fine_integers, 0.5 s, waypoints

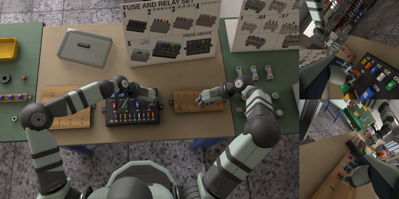R 447 -315 913, -1 8 -100, -1 100 8, 14, tips 12 26 104, 20 52 105, 5 53 105, -8 34 55. L 454 -72 936, -3 -5 -100, 4 100 -5, 4, tips 13 -32 104, 19 -49 105, 5 -48 105, -8 -36 47. Base. Camera 159 -68 1897, 31 -1 -95, -4 -100 -1
44708,-31509,91281,155,-31280,-1186,1423,1242,2576,10445,1960,5220,10544,533,5299,10496,-821,3398,5547,45391,-7225,93588,-646,-31066,843,403,1315,-3153,10423,1926,-4880,10514,544,-4750,10483,-826,-3586,4710,0,0,0

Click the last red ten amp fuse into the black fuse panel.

44778,-31516,91101,149,-31278,-1191,1425,1238,2546,10425,1959,5184,10544,546,5238,10578,-819,3398,5557,45431,-7100,92979,-615,-31049,795,45,1339,-4638,9870,1897,-4176,10242,444,-4071,10233,-824,-3589,4702,7,-9,-2
